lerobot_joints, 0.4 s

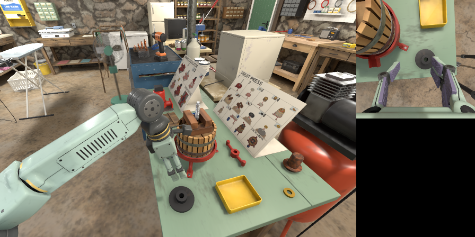R joints -102 94 67 127 65 91 28, 541 165 144, 16 -24 -96, -84 -55 0, 73. Torso joints 597. Base. Camera 237 33 563, 75 31 -58, 38 -92 0
{"j1.pos": -102.2, "j2.pos": 93.6, "j3.pos": 67.2, "j4.pos": 127.2, "j5.pos": 64.8, "j6.pos": 90.6, "j7.pos": 27.5, "grip.pos": 61, "t1.pos": 596.8, "forward.pos": 0.0, "left.pos": 0.0, "turn_left.pos": 0.0}

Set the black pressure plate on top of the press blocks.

{"j1.pos": -109.7, "j2.pos": 85.9, "j3.pos": 71.3, "j4.pos": 136.6, "j5.pos": 68.2, "j6.pos": 86.8, "j7.pos": 28.8, "grip.pos": 47, "t1.pos": 596.9, "forward.pos": 0.0, "left.pos": 0.0, "turn_left.pos": 0.0}
